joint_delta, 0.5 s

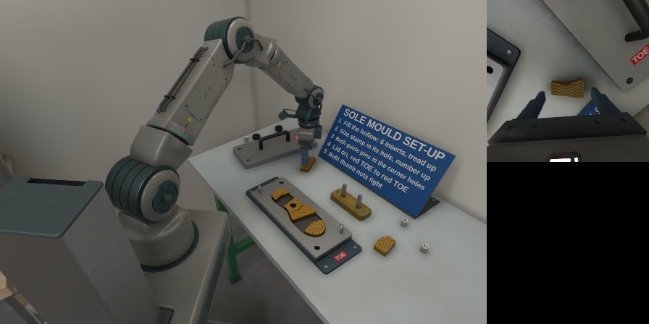R joints 21 55 -17 84 19 44 53, 564 -314 52, 0 0 -100, 99 -13 0, 90. Torso joints 582. Base. Camera -366 -315 711, 78 20 -59, 18 -98 -9

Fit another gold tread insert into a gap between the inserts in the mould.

R504523507499506477495500 B500500500
